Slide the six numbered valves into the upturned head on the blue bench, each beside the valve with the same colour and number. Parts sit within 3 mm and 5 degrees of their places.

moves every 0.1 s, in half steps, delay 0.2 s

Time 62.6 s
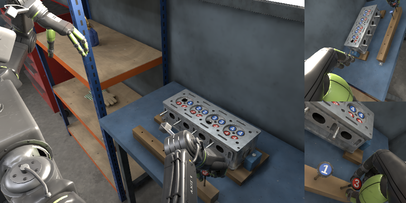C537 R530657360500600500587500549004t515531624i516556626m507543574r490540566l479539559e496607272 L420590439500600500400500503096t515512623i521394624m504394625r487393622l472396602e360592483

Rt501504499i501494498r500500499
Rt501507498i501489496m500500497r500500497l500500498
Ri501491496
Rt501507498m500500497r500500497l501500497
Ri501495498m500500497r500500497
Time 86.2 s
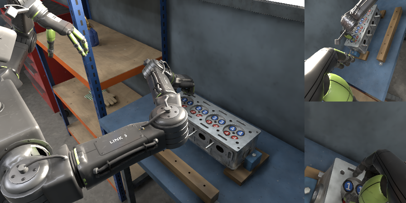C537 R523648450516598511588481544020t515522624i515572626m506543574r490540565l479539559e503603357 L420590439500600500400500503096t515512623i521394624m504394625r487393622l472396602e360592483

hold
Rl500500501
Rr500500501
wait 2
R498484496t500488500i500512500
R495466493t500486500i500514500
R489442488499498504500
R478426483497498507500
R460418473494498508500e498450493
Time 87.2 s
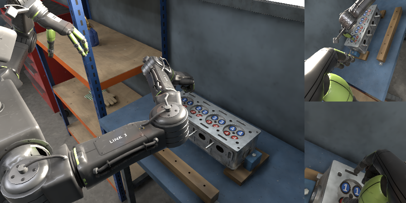C537 R522641449514598511588482545039t515510624i515584626m506543574r490540566l479539560e503600356 L420590439500600500400500503096t515512623i521394624m504394625r487393622l472396602e360592483

R443420465491498511500e496448492
R431426458490496512500e496452489
R427436454490496512500
R431442458491498511500
R439450464493498509500
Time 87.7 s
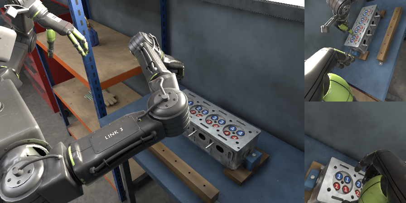C537 R506621440505600504587494548041t515508624i515586626m506543574r490540566l479539560e503588352 L420590439500600500400500503096t515512623i521394624m504394625r487393622l472396602e360592483

R453462473495498506500
R469474481
R486488489
R497496495499500502500
hold
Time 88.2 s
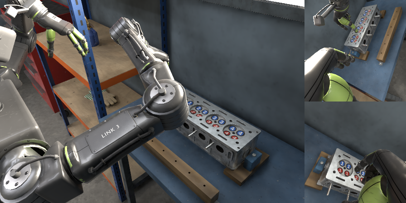C537 R495613434501600501587499549041t515508624i515586626m506543574r490540566l479539560e501583352 L420590439500600500400500503096t515512623i521394624m504394625r487393622l472396602e360592484

hold
hold
hold
hold
hold
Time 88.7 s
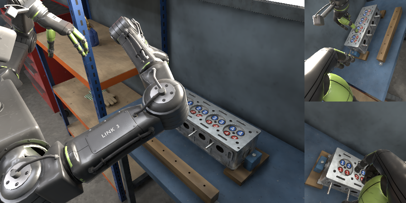C537 R495613434500600500587500549041t515508624i515586626m506543574r490540566l479539560e501583352 L420590439500600500400500503096t515512623i521394624m504394625r487393622l472396602e360592483

hold
hold
hold
hold
hold
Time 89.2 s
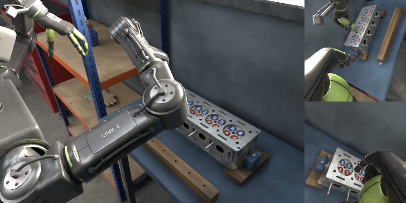C537 R495613434500600500587500549041t515508624i515586626m506543574r490540566l479539560e501583352 L420590439500600500400500503096t515512623i521394624m504394625r487393622l472396602e360592483

done
